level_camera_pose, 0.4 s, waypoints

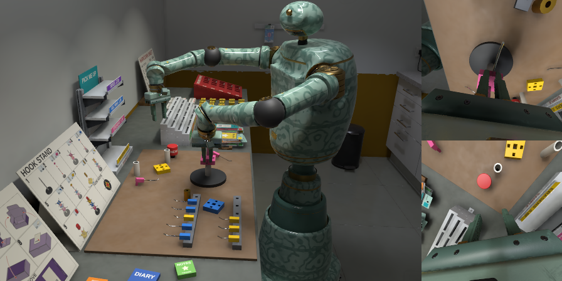R -232 559 1636, 5 100 -5, -72 0 -69, 45. L -10 628 1337, 2 97 26, -100 0 7, 13. Base. Camera 1549, 0 38 92, 100 0 0
R442640659505600495428500431045 L498657584502597526400500507013 B500500500

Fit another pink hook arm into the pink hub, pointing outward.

R442640659505600495427500431045 L498656584501597525400500507030
